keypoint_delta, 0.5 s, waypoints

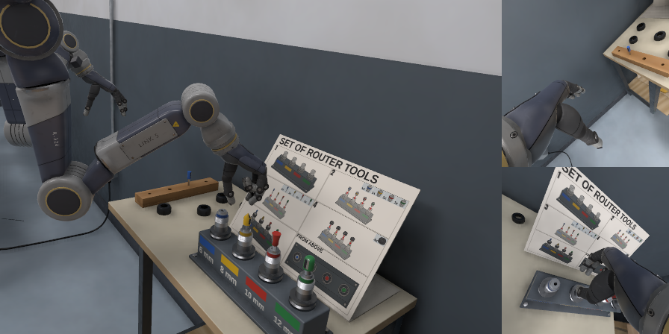R 17 347 758, 0 100 -1, 91 0 42, 28, tips 15 25 124, 24 68 125, 6 68 125, -10 40 66, -21 39 60. L -455 310 1253, 0 100 0, -89 0 -45, 96, tips 15 12 123, 21 -106 124, 4 -106 125, -13 -107 122, -28 -104 102. Base. Camera 529, 4 34 94, 99 -11 0

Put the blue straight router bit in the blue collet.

R451518617515500497487500505t501509499i500496499m500495499r500500499l500500499 L499500500501500501501500501 B500500500
